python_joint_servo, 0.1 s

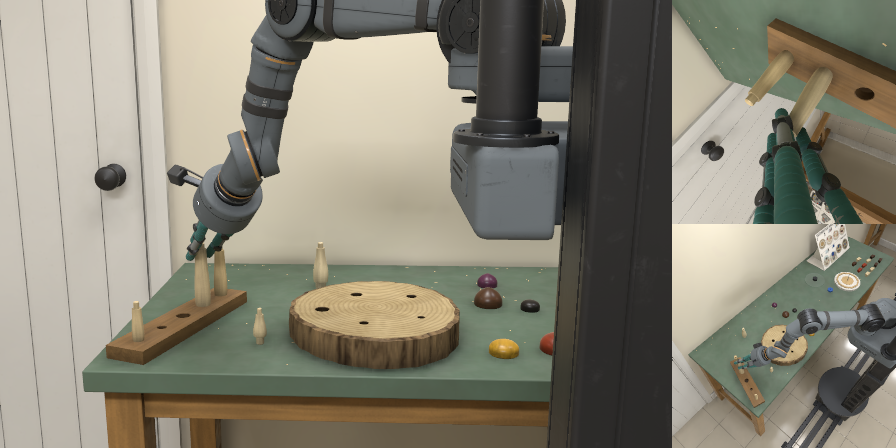R joints -76 26 76 82 30 -34 88, 540 596 948, 62 45 -65, -52 -39 -76, 24. Torso joints 932. Base. Camera -705 279 1274, 97 6 -22, 6 -100 0
arm.servo_j([-1.328, 0.455, 1.332, 1.440, 0.527, -0.598, 1.544])
arm.gripper.move(0.024)
torso.move(0.932)
base.move(0.000, 0.000, 0.000)

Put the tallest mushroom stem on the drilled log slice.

arm.servo_j([-1.330, 0.458, 1.316, 1.453, 0.527, -0.595, 1.542])
arm.gripper.move(0.000)
